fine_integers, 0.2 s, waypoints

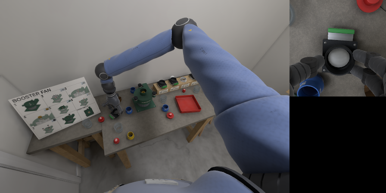R 662 125 851, 0 1 -100, 75 66 1, 47, tips 0 -35 176, 15 36 178, -15 35 178. Base. Camera 137 -15 1535, 68 -11 -73, -16 -99 0
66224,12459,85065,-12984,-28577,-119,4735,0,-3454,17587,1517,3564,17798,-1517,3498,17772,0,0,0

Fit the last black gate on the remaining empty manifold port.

66291,12312,87474,-12856,-28626,-123,3272,0,-1591,17087,1517,1999,17472,-1517,2037,17461,7,22,1
